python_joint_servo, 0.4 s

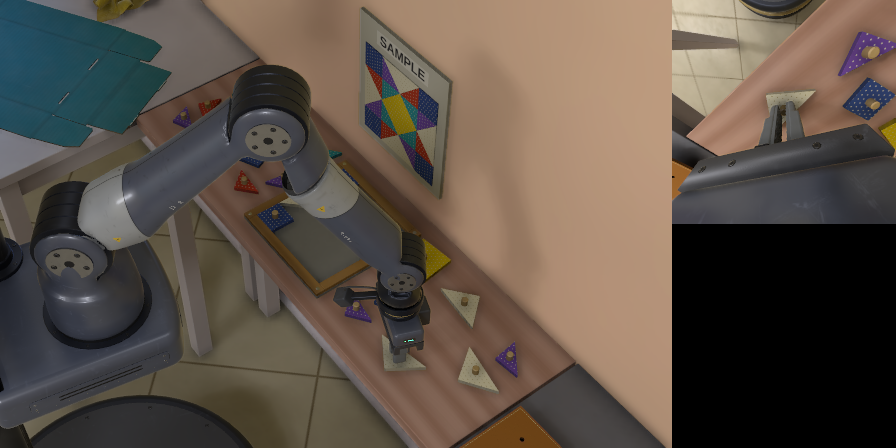R joints 27 56 88 0 35 -14, 469 -207 23, 1 -1 -100, 21 98 0, 9. Torso joints 532. Base. Camera -40 -1082 1496, 28 59 -76, 90 -43 -1
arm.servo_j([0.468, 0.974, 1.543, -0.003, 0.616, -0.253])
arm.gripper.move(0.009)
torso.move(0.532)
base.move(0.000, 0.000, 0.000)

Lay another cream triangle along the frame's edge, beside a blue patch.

arm.servo_j([0.437, 0.903, 1.561, -0.004, 0.670, -0.208])
arm.gripper.move(0.000)
